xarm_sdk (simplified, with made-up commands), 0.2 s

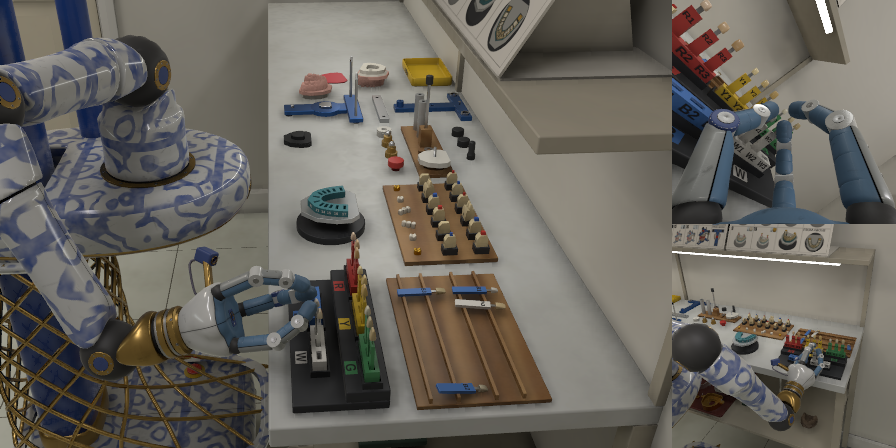R 305 -448 88, 94 -7 33, -22 -87 45, 14, tips 0 -15 147, 12 7 147, -13 8 147. Base. Camera 285 -1126 596, 8 85 -52, 100 -8 0
arm.set_servo_cartesian([305.0, -448.0, 87.6, 53.8, -56.4, 116.9])
arm.set_gripper_position(82)
arm.move_thumb(0.0, -14.8, 146.5)
arm.move_index(12.4, 7.1, 146.6)
arm.move_middle(-13.3, 7.8, 146.8)
base.move(0.0, 0.0, 0.0)

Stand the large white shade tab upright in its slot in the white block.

arm.set_servo_cartesian([316.1, -451.8, 115.5, 69.2, -60.4, 105.2])
arm.set_gripper_position(90)
arm.move_thumb(0.0, -15.8, 146.5)
arm.move_index(12.5, 7.2, 146.6)
arm.move_middle(-13.7, 8.5, 146.9)
